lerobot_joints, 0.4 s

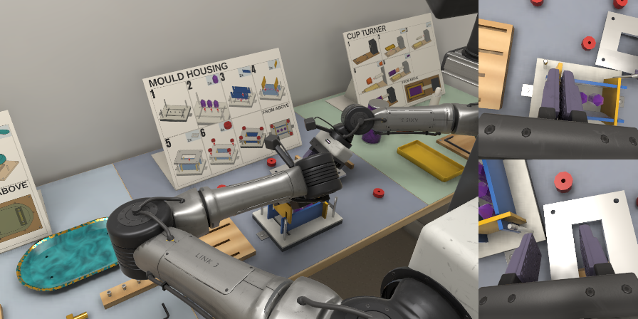R joints 75 45 -84 100 -79 51 -37, 548 -117 57, 10 66 -74, 99 -13 2, 49. L joints 80 25 -88 126 -143 100 95, 476 40 109, 69 0 -72, 0 -100 0, 4. Torso joints 226. Base. Camera -74 454 693, 70 -40 -59, -50 -86 -1
{"right_j1.pos": 74.5, "right_j2.pos": 45.2, "right_j3.pos": -83.9, "right_j4.pos": 99.9, "right_j5.pos": -78.5, "right_j6.pos": 50.6, "right_j7.pos": -37.5, "right_grip.pos": 52, "left_j1.pos": 79.7, "left_j2.pos": 25.3, "left_j3.pos": -88.3, "left_j4.pos": 126.4, "left_j5.pos": -142.8, "left_j6.pos": 99.5, "left_j7.pos": 95.3, "left_grip.pos": 4, "t1.pos": 226.1, "forward.pos": 0.0, "left.pos": 0.0, "turn_left.pos": 0.0}

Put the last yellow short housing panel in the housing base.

{"right_j1.pos": 74.6, "right_j2.pos": 45.2, "right_j3.pos": -83.9, "right_j4.pos": 100.0, "right_j5.pos": -78.5, "right_j6.pos": 50.6, "right_j7.pos": -37.4, "right_grip.pos": 52, "left_j1.pos": 78.1, "left_j2.pos": 25.4, "left_j3.pos": -89.7, "left_j4.pos": 125.9, "left_j5.pos": -145.0, "left_j6.pos": 98.5, "left_j7.pos": 95.6, "left_grip.pos": 0, "t1.pos": 226.0, "forward.pos": 0.0, "left.pos": 0.0, "turn_left.pos": 0.0}
